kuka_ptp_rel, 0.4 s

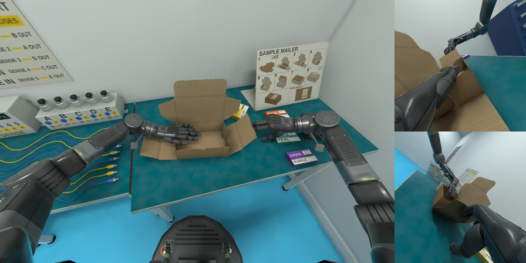R joints 29 47 -16 82 113 -76 -80, 484 -266 72, 17 48 -86, 15 85 50, 59, tips 15 10 124, 24 84 125, 7 84 125, -10 40 66, -21 39 60. L joints 53 38 -64 78 126 -58 -77, 462 75 8, -12 -47 -88, -8 89 -46, 29, tips 52 -105 74, 27 -144 97, 4 -154 102, -18 -145 98, -41 -127 76. Torso joints 239. Base. Head 0 47. Camera 115 -1 570, 61 0 -79, 0 -100 0

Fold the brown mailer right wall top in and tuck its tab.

R: PTP_REL {A1 -0.63, A2 -6.64, A3 2.29, A4 -2.58, A5 6.53, A6 -2.21, A7 -4.35}
R: GRIP(59.9)
L: GRIP(28.8)
L: SET_thumb({thumb_x -1.0, thumb_y -0.6, thumb_z 0.7})
L: SET_little({little_x -0.2, little_y 2.8, little_z 3.6})
